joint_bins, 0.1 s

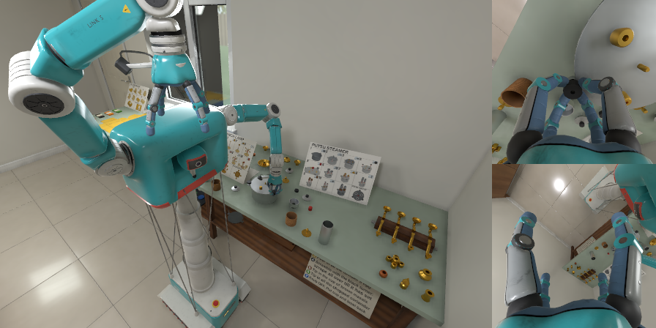R joints 150 56 -107 68 143 -115 -46, 365 -209 787, 0 0 -100, 0 100 0, 126, tips 0 -73 123, 72 0 123, 0 72 123, -72 0 123. L joints 21 81 -66 119 -124 55 -128, 257 418 110, 1 0 -100, -100 0 -1, 20, tips 0 18 122, 19 0 123, 0 -15 122, -14 0 123. Torso joints 601. Base. Camera 753 -483 970, -51 66 -55, 79 61 0

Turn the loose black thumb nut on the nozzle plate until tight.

128 128 128 128 128 128 128 255 128 128 128 128 128 128 128 128 128 128 128 128 129 128 127 128 128 127 120 10 128 128 128 128 128 128 128 128 128 128 128 128 128 128 128 128
